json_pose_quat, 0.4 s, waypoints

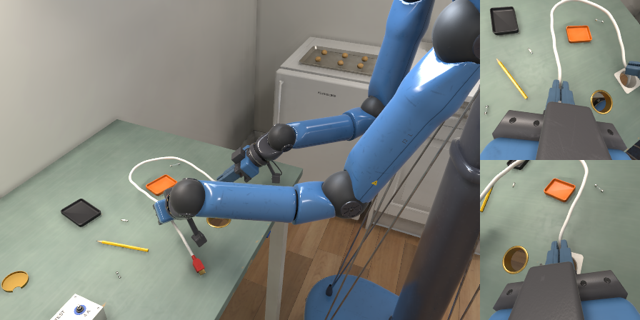R 540 2 41, 72 9 -68, 13 -99 0, 6. L 636 196 76, 42 -54 -73, -79 -61 0, 6. Base. Camera 342 918 772, 13 -81 -57, -99 -16 0
{"right": {"position": [0.540, 0.002, 0.041], "rotation": [0.026, -0.916, -0.058, -0.397], "gripper": 0.006}, "left": {"position": [0.636, 0.196, 0.076], "rotation": [0.160, 0.836, -0.411, 0.327], "gripper": 0.006}, "base": [0.000, 0.000, 0.000]}

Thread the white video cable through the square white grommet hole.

{"right": {"position": [0.520, 0.001, 0.026], "rotation": [0.024, -0.923, -0.057, -0.379], "gripper": 0.000}, "left": {"rotation": [0.161, 0.835, -0.411, 0.328], "gripper": 0.000}}
